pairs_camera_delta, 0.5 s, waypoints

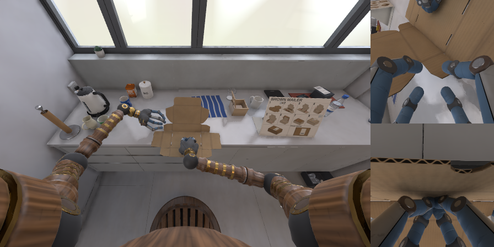R 18 131 925, -4 -24 97, -72 -66 -19, 0, tips 0 -5 178, 8 5 179, -2 12 181, -11 3 180. L -181 -6 963, 85 32 42, -20 93 -32, 54, tips 0 37 179, 37 0 179, 0 -37 179, -37 0 179. Base. Head 0 52. Camera 826, 0 -62 -78

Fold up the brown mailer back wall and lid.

R: position x=-1 y=-20 z=-13 rotation rx=-5.6 ry=-2.0 rz=-0.3 thumb thumb_x=+0 thumb_y=+24 thumb_z=-17 index index_x=-37 index_y=-5 index_z=-29 middle middle_x=+2 middle_y=-42 middle_z=-32 ring ring_x=+40 ring_y=-3 ring_z=-31 | L: position x=-41 y=+24 z=-33 rotation rx=+12.8 ry=-0.4 rz=+9.2 grip=+9 thumb thumb_x=+0 thumb_y=+4 thumb_z=+0 index index_x=+4 index_y=+0 index_z=+0 middle middle_x=+0 middle_y=-4 middle_z=+0 ring ring_x=-4 ring_y=+0 ring_z=+0 | base forward=+0 left=+0 turn_left=+0.0
